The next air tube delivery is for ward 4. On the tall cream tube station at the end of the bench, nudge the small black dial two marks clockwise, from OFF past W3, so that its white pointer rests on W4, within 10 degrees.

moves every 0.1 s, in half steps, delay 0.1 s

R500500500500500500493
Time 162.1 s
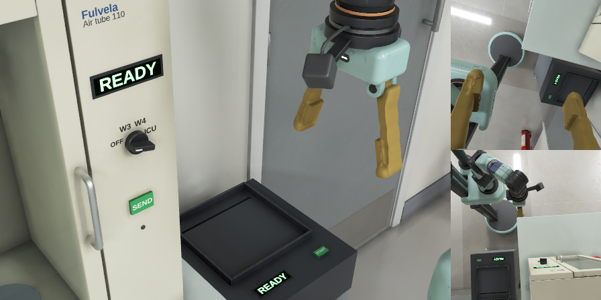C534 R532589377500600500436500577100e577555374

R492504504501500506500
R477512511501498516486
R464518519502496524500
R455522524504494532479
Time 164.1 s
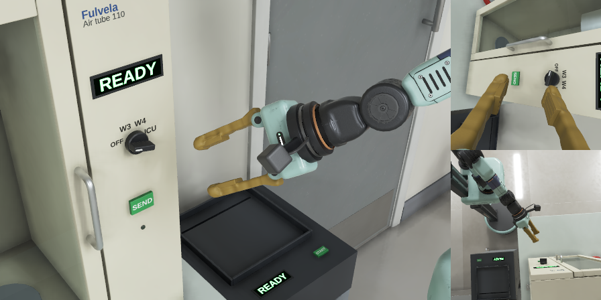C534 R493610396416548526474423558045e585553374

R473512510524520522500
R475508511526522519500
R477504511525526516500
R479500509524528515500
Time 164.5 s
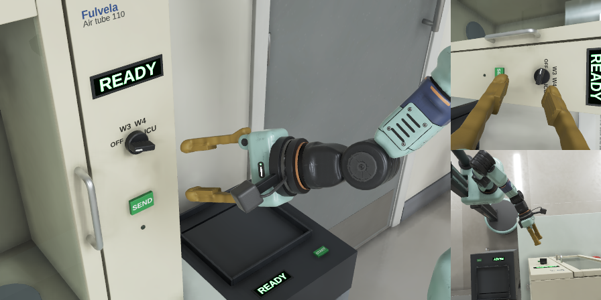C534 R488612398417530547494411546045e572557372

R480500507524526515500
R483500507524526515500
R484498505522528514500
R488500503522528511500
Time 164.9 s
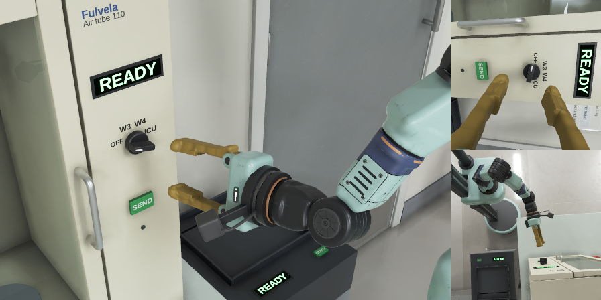C534 R484612400426512567511405529045e559565366

R494502501520524510500
R497502500514518508500
R499500502508510506500
hold
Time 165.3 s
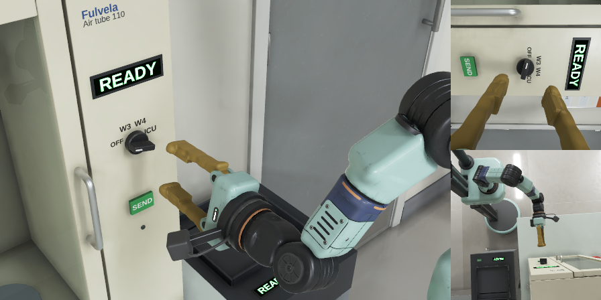C534 R483612400436500577520403516045e552572362

hold
R500500500
R496500502498500499485
R481502519
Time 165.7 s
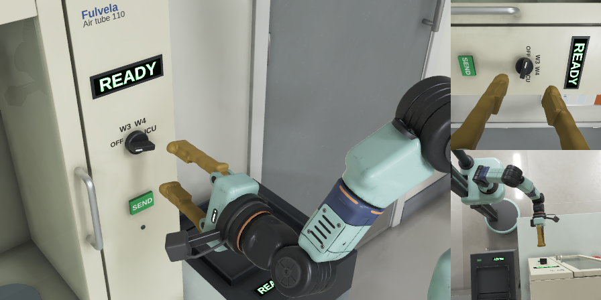C534 R483612400436500577520403517045e551572362

R466502537
R458502548
R458502548
R467500538
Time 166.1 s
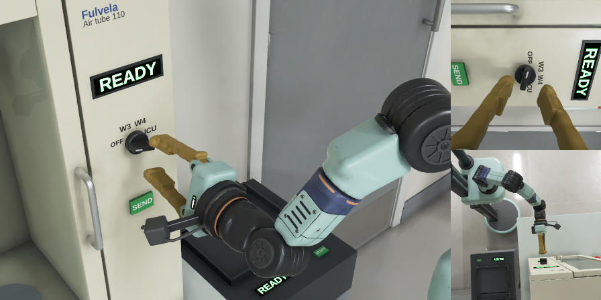C534 R475612409437500577520403517030e548576368

R480500525
R488500513
hold
R499500502
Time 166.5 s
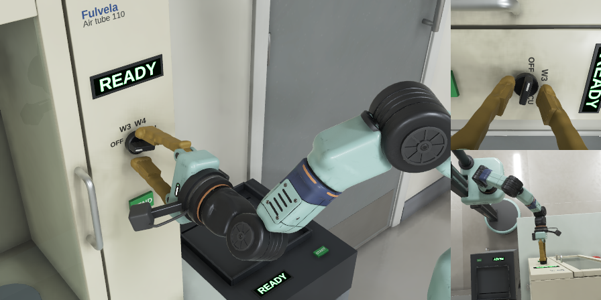C534 R472612413436500577520403517030e546578370

R499500502
hold
R500500500500500500470
hold
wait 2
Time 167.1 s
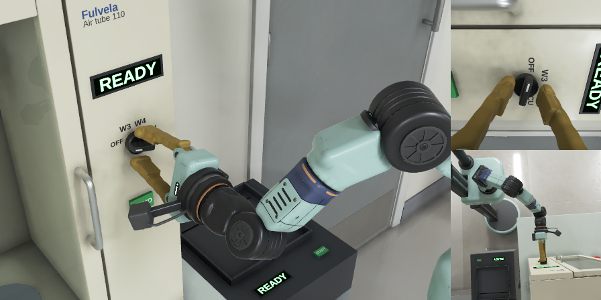C534 R472612413436500577520403517030e546578370

hold
hold
hold
hold
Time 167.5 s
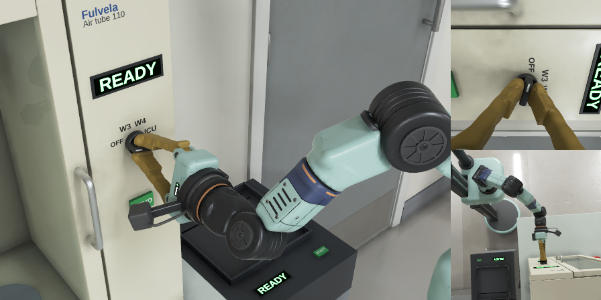C534 R472613413436500577520403517008e546578370

R500498500487500518500
R500498500470500538500
R500498500456500554500
R500498500446500567500
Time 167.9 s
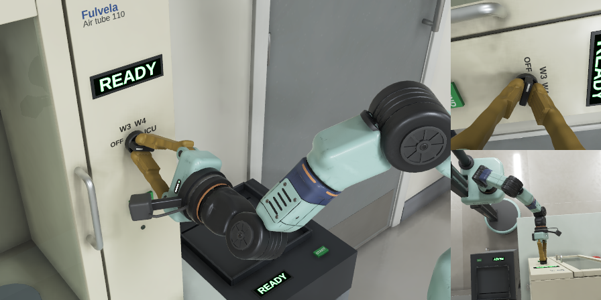C534 R472613413436500577541416535008e546577370

R500498500440500572500
R500500500439500574500
R500500500439500574500
R500500500439500574500
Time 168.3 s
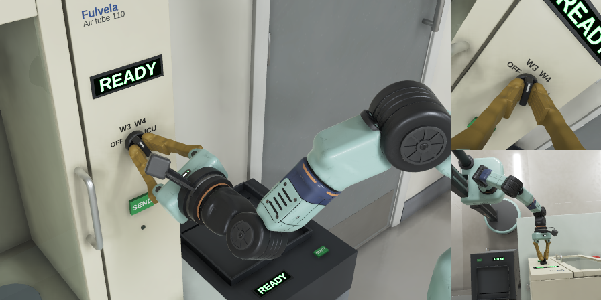C534 R472613413436500577573471561008e546577370

R500500500439500574500
R500500500441500571500
R500500500454500556500
R500500500471500536500
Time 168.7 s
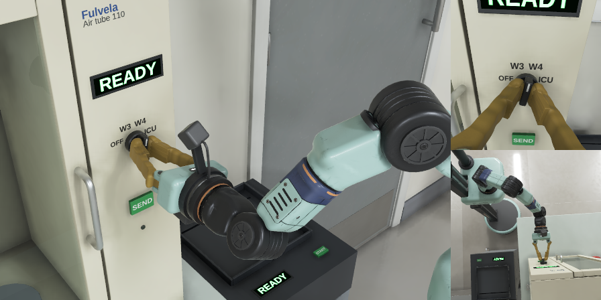C534 R472613413436500577572533561008e546578370

R500500500485500517500
hold
hold
R500500500500500500537
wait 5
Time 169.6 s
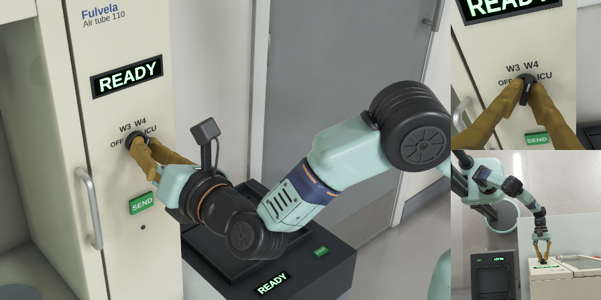C534 R472613413436500577569543558008e546578370

hold
hold
hold
hold
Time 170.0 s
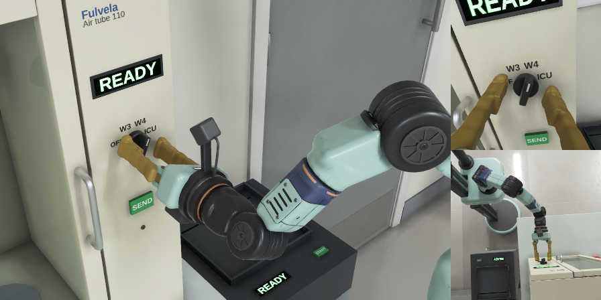C534 R472613413436500577569543558045e546578370

R502500497
R517500480
R535498459
R553498437
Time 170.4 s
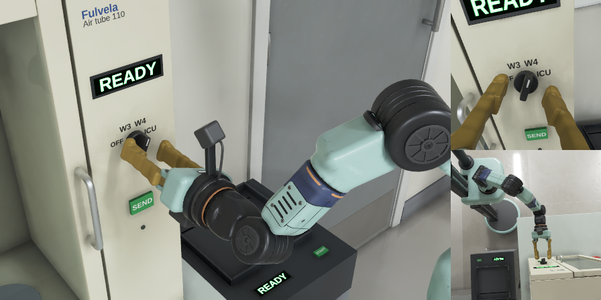C534 R475613408436500576569543558045e548575367

R564498425
R557500432
R542500449
R523500475
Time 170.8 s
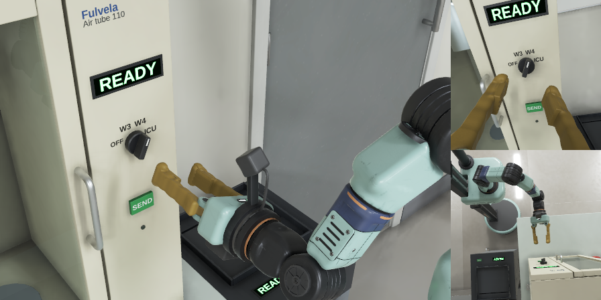C534 R487612394435500576569543558045e553571359

hold
hold
hold
hold
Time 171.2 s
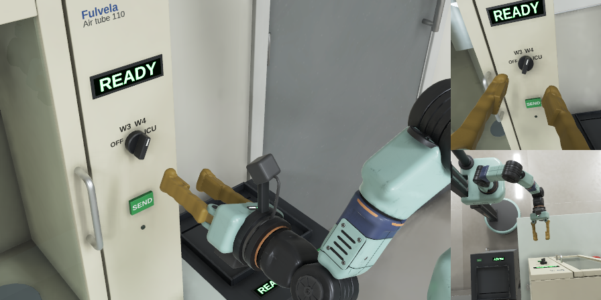C534 R488612394436500577569543558045e554571359

R501500498
hold
hold
hold
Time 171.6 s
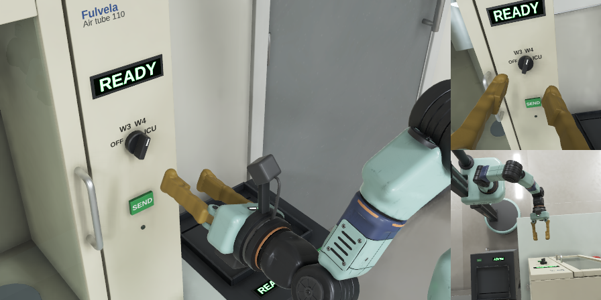C534 R488612394436500577569543558045e554571359

hold
hold
hold
hold
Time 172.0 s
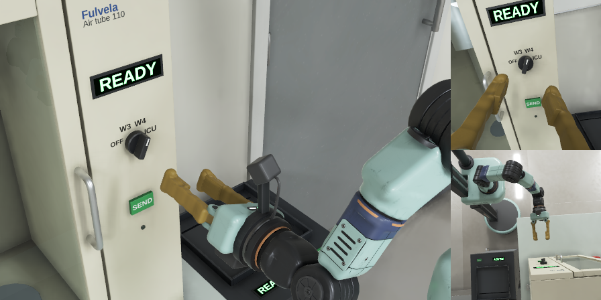C534 R488612394436500577569543558045e554571359

hold
hold
hold
hold
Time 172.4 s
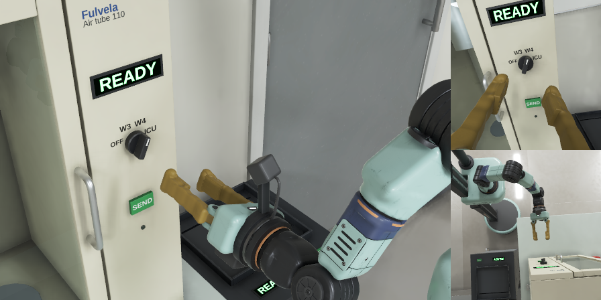C534 R488612394436500577569543558045e554571359

done
